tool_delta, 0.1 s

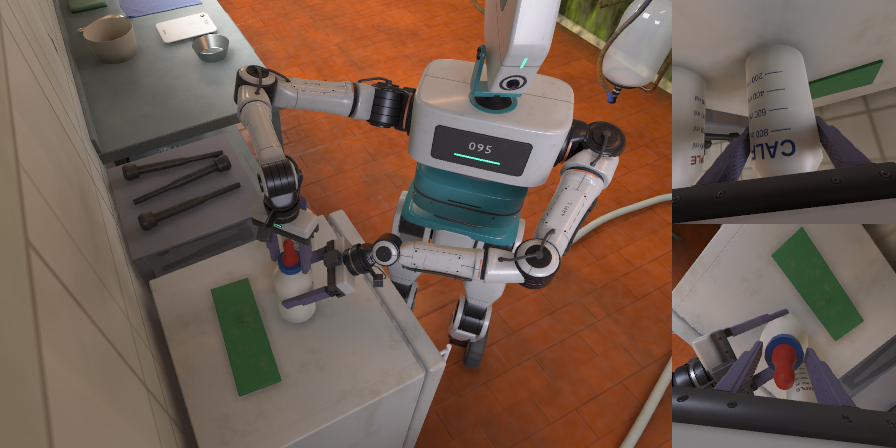R -110 886 629, 0 100 1, -90 0 44, 67. L -122 985 630, -87 50 -3, 3 0 -100, 91. Base. Camera 1942, -1 77 64, 100 1 0

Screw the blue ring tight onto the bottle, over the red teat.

R500500500500500496500 L500500500500500500491 B500500500
